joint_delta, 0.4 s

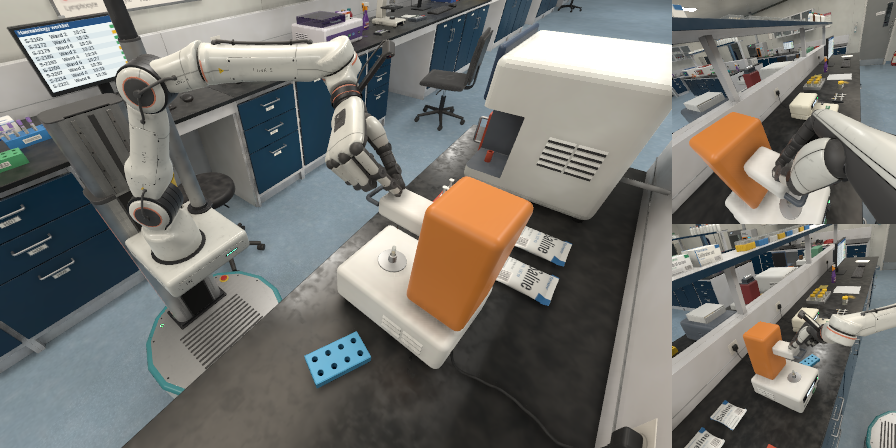R joints -40 14 77 -82 93 114, 686 259 335, 69 15 -71, 20 -98 -1, 0, tips 24 57 176, 24 74 178, 9 62 97, -14 58 86, -30 57 78. Torso joints 432. Camera 921 -194 703, -48 55 -68, 77 64 -2

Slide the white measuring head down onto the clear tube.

R501502573507448579500t498505499i501493498m500500498r500501498l500501498
